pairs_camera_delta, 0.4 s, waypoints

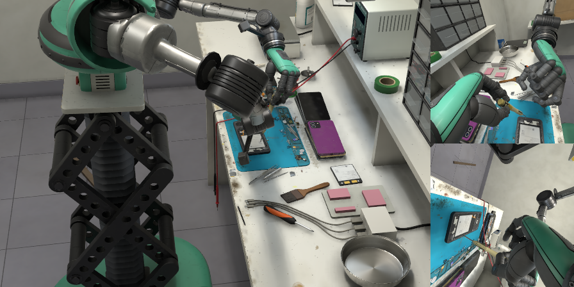R 119 -75 1826, 55 0 84, -78 -36 51, 15, tips 17 26 106, 17 68 108, 7 44 74, -10 40 66, -21 39 59. L 154 -118 1852, -23 96 18, -63 -29 72, 5, tips 15 -37 124, 23 -57 126, 6 -57 125, -10 -43 56, -22 -42 51. Base. Camera 1888, -1 -81 -58

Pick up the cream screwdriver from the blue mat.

R: position x=-15 y=-9 z=+3 rotation rx=+7.3 ry=+5.2 rz=+14.1 grip=+1 thumb thumb_x=+0 thumb_y=-1 thumb_z=+0 index index_x=+0 index_y=+0 index_z=+0 middle middle_x=+0 middle_y=+0 middle_z=+0 ring ring_x=+0 ring_y=+0 ring_z=+0 little little_x=+0 little_y=+0 little_z=+0 | L: position x=-35 y=-22 z=+20 rotation rx=+18.1 ry=-2.4 rz=+5.6 grip=-5 thumb thumb_x=+3 thumb_y=-10 thumb_z=-3 index index_x=-1 index_y=+6 index_z=-2 middle middle_x=+0 middle_y=+3 middle_z=-1 ring ring_x=+0 ring_y=+0 ring_z=+0 little little_x=+0 little_y=+0 little_z=+0 | base forward=+0 left=+0 turn_left=+0.0
